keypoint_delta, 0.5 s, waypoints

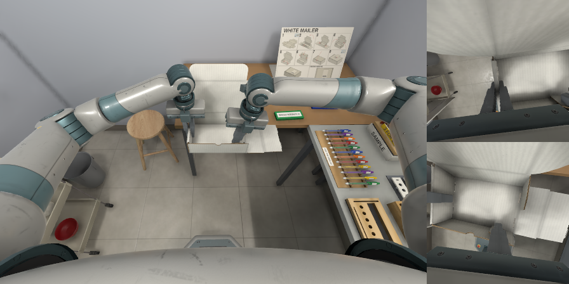R 84 578 388, -16 99 1, 99 16 3, 0. L -94 592 441, 0 100 0, 100 0 1, 9. Base. Head -1 56. Camera 1537, 0 83 56, 100 0 0

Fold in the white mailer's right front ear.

R588498532465489515472497516 L500500500496499502505499501 B500500500
